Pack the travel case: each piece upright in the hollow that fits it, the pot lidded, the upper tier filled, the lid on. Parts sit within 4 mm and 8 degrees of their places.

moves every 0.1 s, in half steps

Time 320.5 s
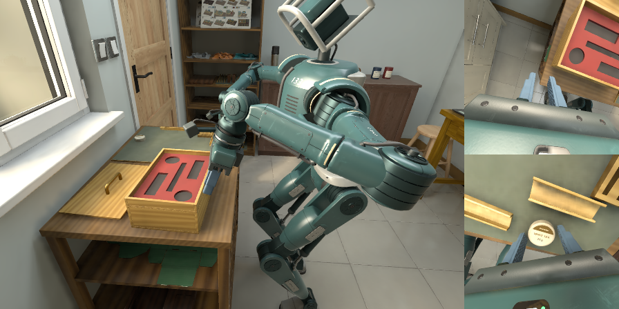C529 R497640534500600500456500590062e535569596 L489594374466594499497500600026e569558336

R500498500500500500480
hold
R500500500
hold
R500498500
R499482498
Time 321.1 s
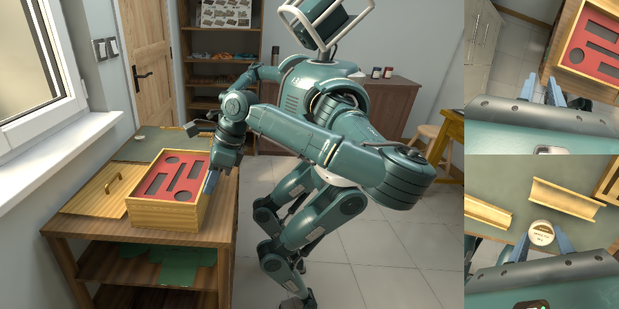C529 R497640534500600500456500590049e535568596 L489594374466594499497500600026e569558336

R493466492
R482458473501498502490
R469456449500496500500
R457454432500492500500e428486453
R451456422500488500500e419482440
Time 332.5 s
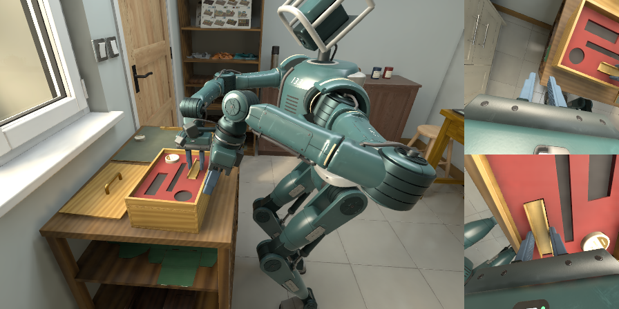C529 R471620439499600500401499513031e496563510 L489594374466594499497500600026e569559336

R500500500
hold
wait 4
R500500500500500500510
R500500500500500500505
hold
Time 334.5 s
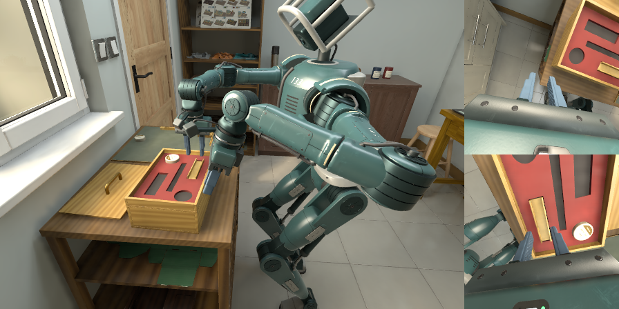C529 R472606439499600500401499513036e496556510 L489594374466594499497500600026e569559336

hold
B500500503
B500500513
B500500527
B500500540
B500500551
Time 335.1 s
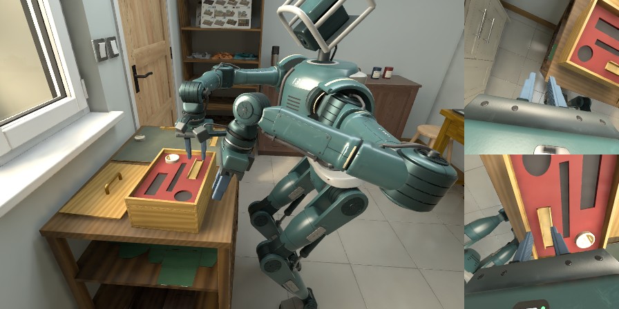C529 R474606430499600500400499505036e493556503 L496594367466594496490501599026e579559335

B500500560
B500499568
B500499572
B500500573
B500500571
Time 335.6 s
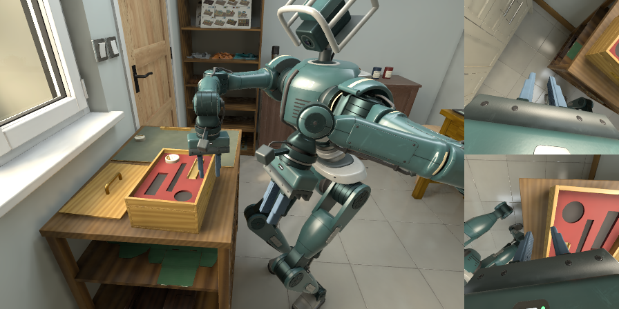C529 R488606404499600500402499479036e488556479 L526594348468594487465500593026e614559338

B500500567
B500499560
B500500551
B500500540
B500500527
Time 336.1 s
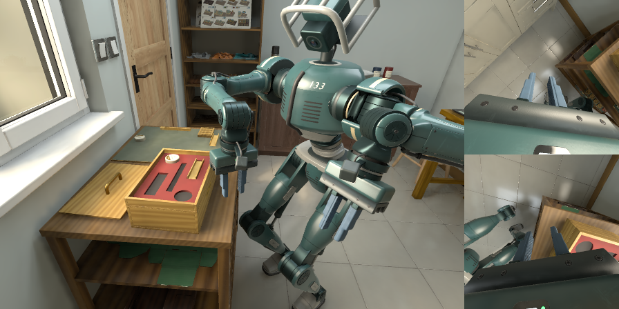C529 R505606385499600500409499459036e488556458 L553594338471594481445500584026e642559348

B500500513
hold
hold
hold
hold
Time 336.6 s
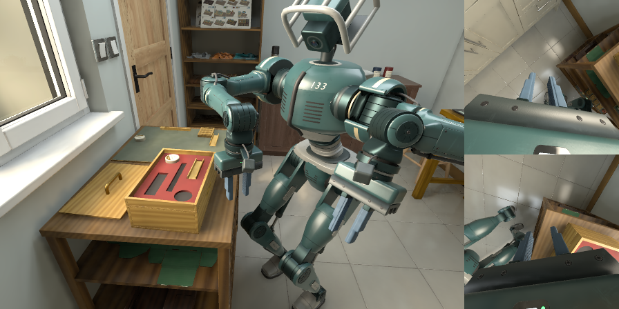C529 R507606383499600499410499457036e488556456 L556594338472594480444500583026e645559349

R494496519
R486492543
R478490569500502500500
R472490588500504500500
R468492601502506499500
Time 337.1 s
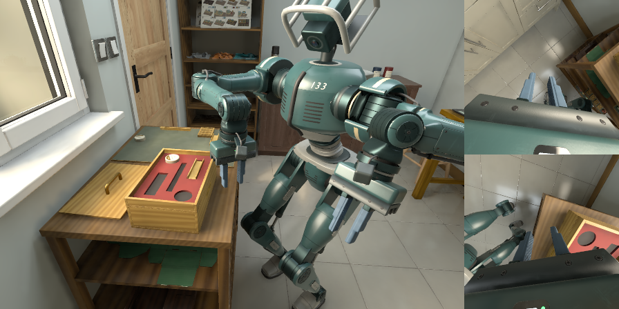C529 R502604397499600499409499458036e478555468 L556594337472594480443500583026e645559349

R467494605502508499503
R470498606502510499500
R470502606502512499500
R472504607502514499500
R472506607502514499500
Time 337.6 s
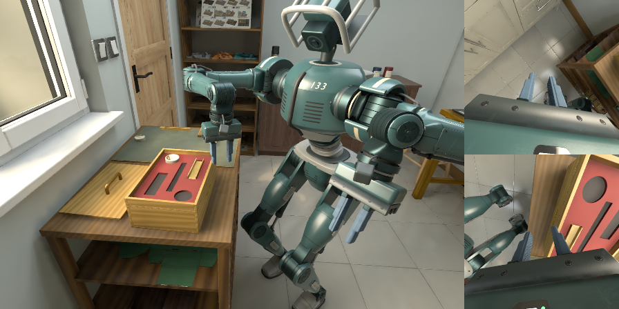C529 R494604426499600499405499468039e466556496 L556594337472594480444500583026e645559349

R474510607502514499500
R475512609502514499503
R477514610502512499500
R479514609502512499500
R481516607502512499500
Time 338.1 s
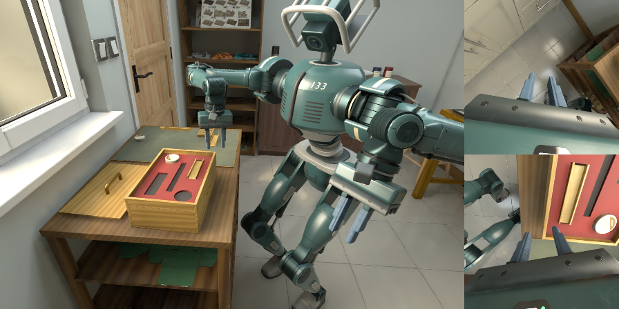C529 R487607456499600499402499479042e466559528 L556594338472594480444500583026e645559349

R482518606502514499500
R485520607502514499500
R487520607500512500500
R489522608500512500500
R489522608502514499500
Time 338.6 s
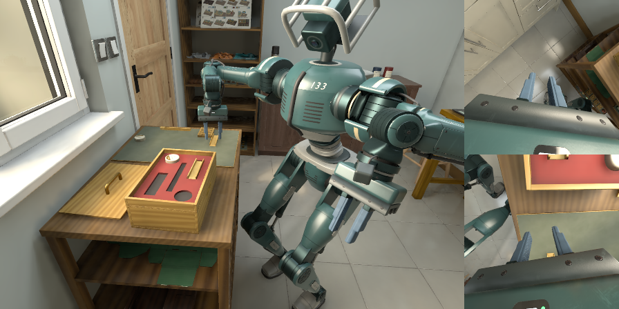C529 R483612485499600499400499492042e482561561 L556594338472594480444500583026e645559349

R491524605502514499500
R492526605502512499500
R495528606500512500500
R495528606500512500500e615490561
R496530603500512500500
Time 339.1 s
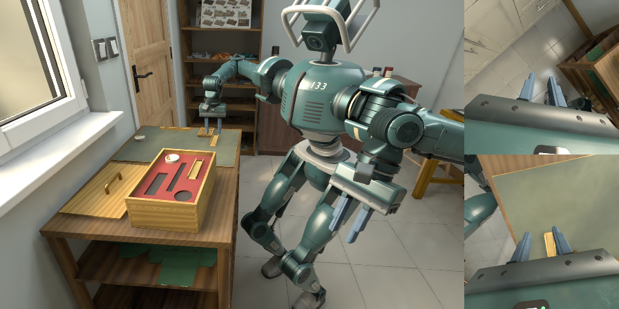C529 R481620515499600500400499504042e512558583 L556594338472594480443500582026e645559349

R497534601500510500500
R498538596
R497538588500504500500
R497534563e545492507
R500528536e520502502
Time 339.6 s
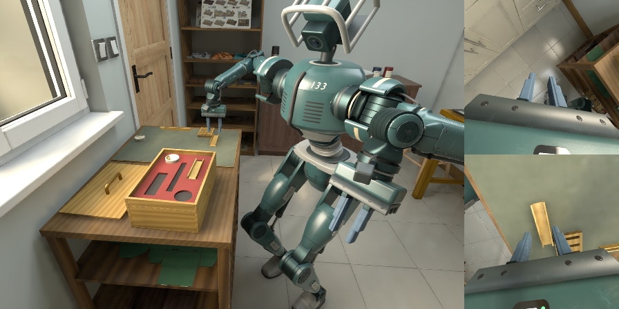C529 R481630539499600499400500509042e534554589 L556594338472594480444500583026e645558349

R499516515
hold
hold
hold
R499518496503500501500
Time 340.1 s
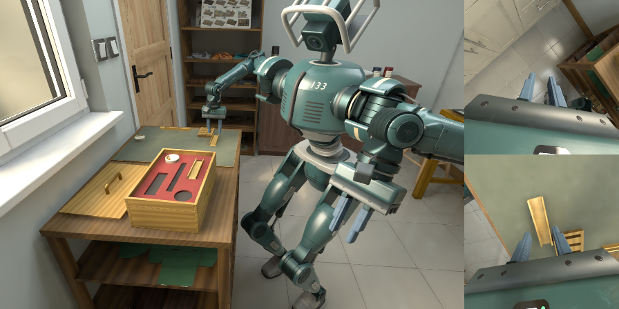C529 R481632541499600500400499509042e535554589 L556594338472594480443500582026e645559349

R498536494
R499540496
R499534498
R500520500
hold
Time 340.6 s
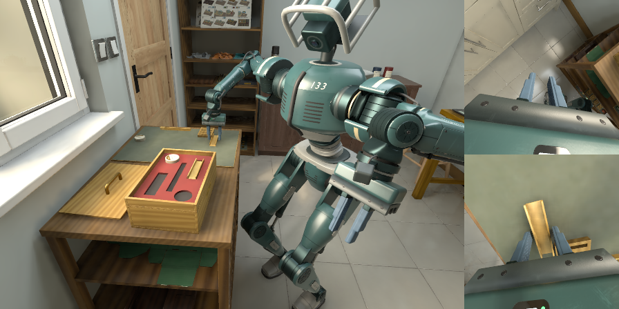C529 R480641540499600501400499509042e529554588 L556594338472594480443500582026e645559349

hold
R500498500500500500480
hold
R500500500
hold
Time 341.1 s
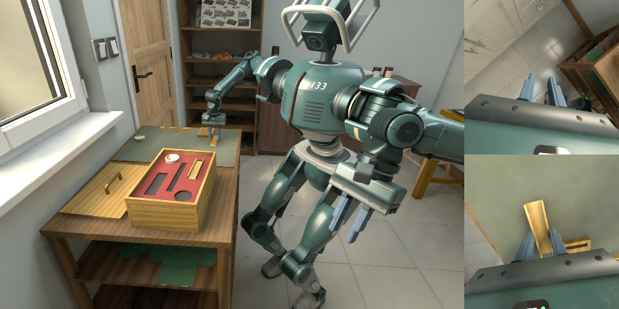C529 R480640540499600501400499509031e530554588 L556594338472594480443500582026e645559349

R500498500
R500480500
R499458496e521502505
R494440483e509508501
R487432464
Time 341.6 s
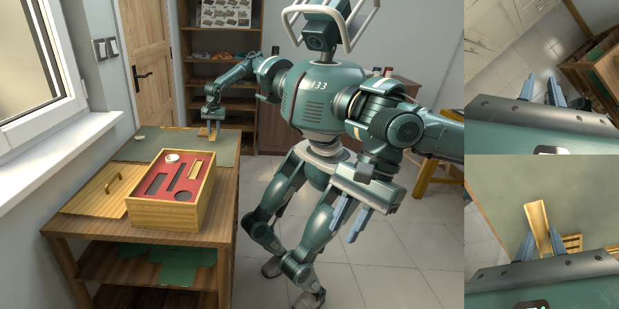C529 R480630538499600501400499509031e532555588 L556594338472594480443501582026e645558349

R482436438
R475444418
R471454406
R470462403
R469470401
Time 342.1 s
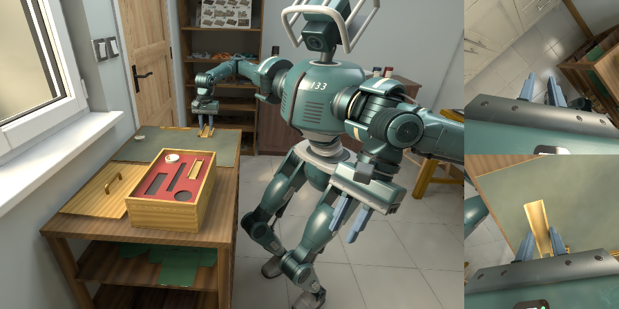C529 R472616514499600501400499509031e510558582 L556594338472594480443501582026e645559349

R468474399
R468478399
R470482398
R470484398500502500500e414502412
R468486397e423494408
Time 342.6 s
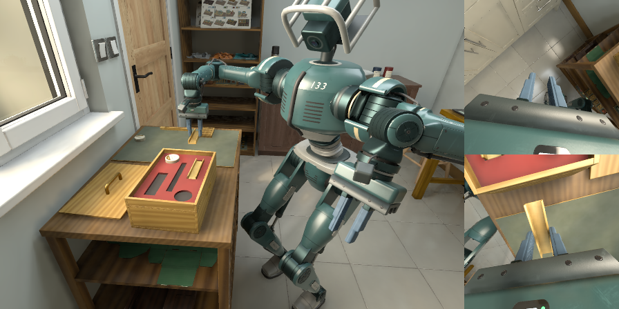C529 R464611486500600501401500510031e482561561 L556594338472594480443501582026e645559349

R468488397e437498406
R468490397e444500403
R468492397
R468494397499502503500
R468496397
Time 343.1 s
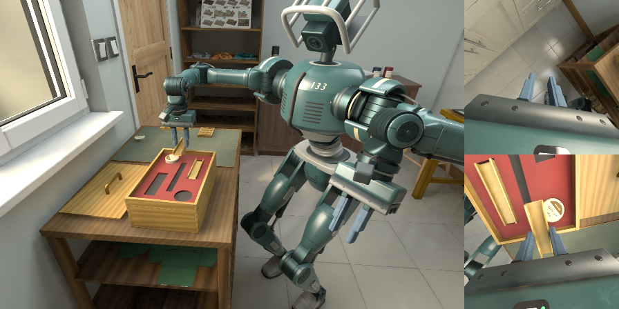C529 R455608457499600501401499511031e468560533 L556594337472594480443501582026e645559349

R468496397
R467500395
R467502395498500501500
R468506397
R467510401
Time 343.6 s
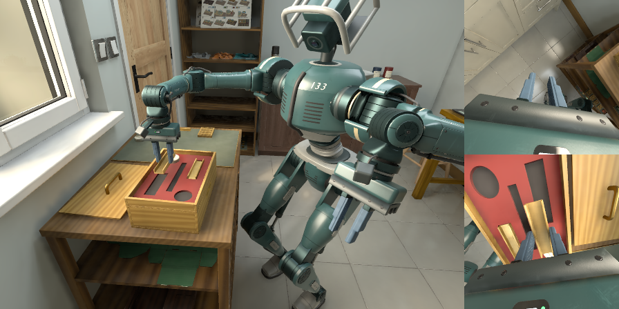C529 R447609428500600501401500512031e465560503 L556594338472594480443501582026e645559349

R471516417
R478520438
R486528467
R493530487
R496520499
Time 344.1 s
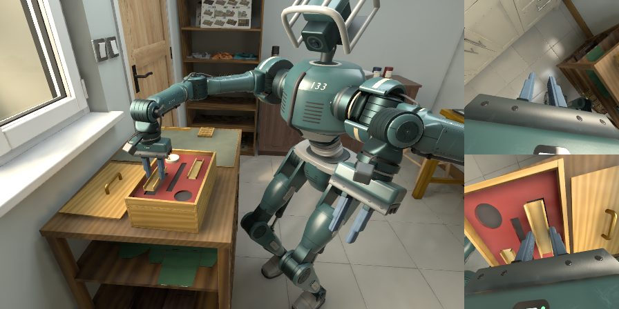C529 R443615417499600500401499512031e469562487 L556594338472594480443501582026e645559349

hold
hold
hold
R500502500
R500504500500502500500
R502508499
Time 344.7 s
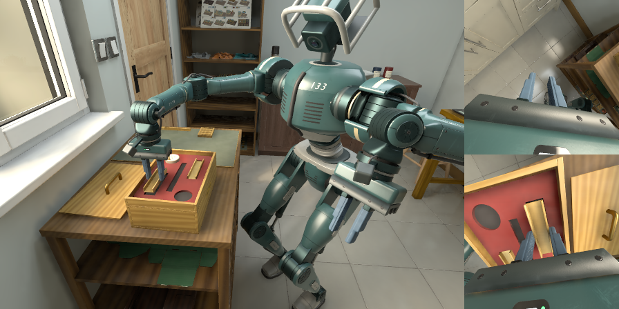C529 R443616417499600500401499512031e469563487 L556594337472594480443500582026e645559349

R500508500
R500508500
R500508500
R500510500
R500510500
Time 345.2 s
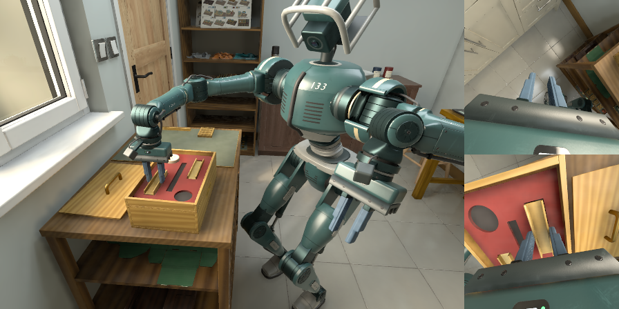C529 R443618417499600500401499512031e469564487 L556594337472594480443500582026e645559349

R500508500
R500508500
R500508500
hold
R500500500
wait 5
